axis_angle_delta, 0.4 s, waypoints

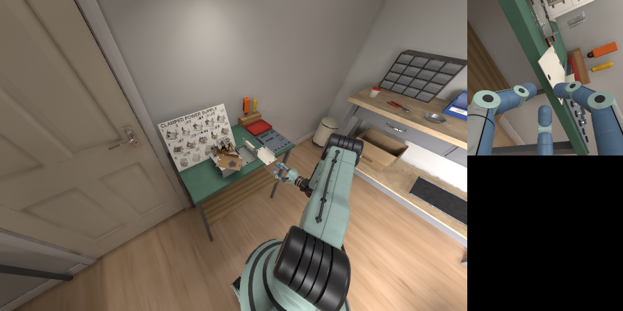R 386 -407 6, 98 4 -19, 15 -81 57, 25, tips 0 -20 147, 18 10 147, -18 10 146. Base. Camera 34 165 769, 56 -39 -73, -57 -82 0

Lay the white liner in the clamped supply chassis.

position: 2.3 -1.2 -0.7; rotation: 0.54 -0.23 -0.81 4.3; gripper: 2.5; index: -0.1 0.0 -0.1; middle: 0.1 0.0 0.0
base: 0.0 0.0 0.0
